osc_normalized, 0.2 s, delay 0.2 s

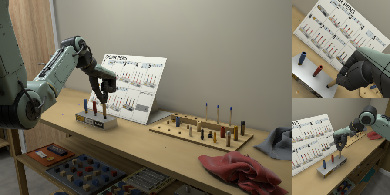R 445 374 120, 5 2 -100, 89 45 5, 0, tips 19 51 148, 22 65 150, 8 54 76, -13 52 68. Camera 134 -702 414, 41 88 -26, 90 -43 -4

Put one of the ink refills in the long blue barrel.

[0.010, -0.023, 0.042, 0.000, 0.000, 0.000, 1.00, 0.000, 0.000, 0.000, 0.000, 0.000, 0.000, 0.000, 0.000, 0.000, 0.000, 0.000, 0.000]
